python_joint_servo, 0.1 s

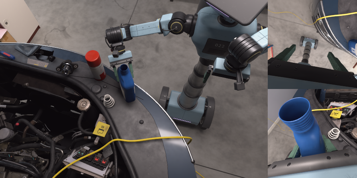R joints 17 68 25 113 92 -92 -8, 408 -426 1322, 60 37 -71, 52 -85 0, 63. L joints 146 -5 -126 55 -24 99 -134, 422 -15 1474, 0 0 -100, 0 -100 0, 110. Torso joints 454. Camera 863 -207 2163, -43 -17 -89, -28 96 -5
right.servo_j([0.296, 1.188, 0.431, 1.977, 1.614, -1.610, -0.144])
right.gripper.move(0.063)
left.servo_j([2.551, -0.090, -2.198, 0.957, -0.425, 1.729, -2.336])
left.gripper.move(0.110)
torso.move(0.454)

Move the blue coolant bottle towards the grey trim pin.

right.servo_j([0.327, 1.218, 0.389, 1.981, 1.608, -1.586, -0.098])
right.gripper.move(0.054)
left.servo_j([2.551, -0.089, -2.198, 0.960, -0.425, 1.728, -2.336])
